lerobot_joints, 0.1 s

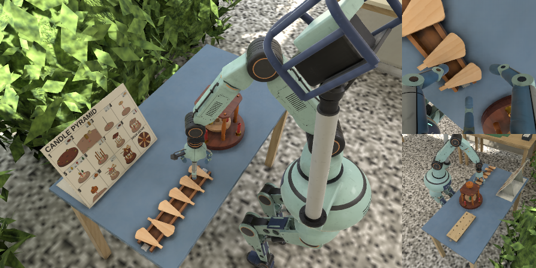R joints -27 26 116 -10 29 96, 363 203 49, 0 0 -100, 50 -87 0, 86, tips 0 -51 147, 44 25 147, -44 26 147. Torso joints 195. Base. Camera -83 868 1186, 35 -55 -76, -84 -54 1
{"j1.pos": -27.3, "j2.pos": 25.8, "j3.pos": 115.6, "j4.pos": -10.3, "j5.pos": 29.4, "j6.pos": 96.1, "grip.pos": 61, "thumb_x.pos": 0.0, "thumb_y.pos": -51.3, "thumb_z.pos": 146.7, "index_x.pos": 44.3, "index_y.pos": 25.4, "index_z.pos": 146.7, "middle_x.pos": -44.2, "middle_y.pos": 25.7, "middle_z.pos": 146.8, "t1.pos": 194.6, "forward.pos": 0.0, "left.pos": 0.0, "turn_left.pos": 0.0}

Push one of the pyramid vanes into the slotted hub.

{"j1.pos": -27.3, "j2.pos": 26.3, "j3.pos": 115.6, "j4.pos": -10.4, "j5.pos": 28.9, "j6.pos": 96.3, "grip.pos": 58, "thumb_x.pos": 0.0, "thumb_y.pos": -46.3, "thumb_z.pos": 146.7, "index_x.pos": 39.6, "index_y.pos": 22.8, "index_z.pos": 146.7, "middle_x.pos": -39.6, "middle_y.pos": 23.2, "middle_z.pos": 146.9, "t1.pos": 194.6, "forward.pos": 0.0, "left.pos": 0.0, "turn_left.pos": 0.0}
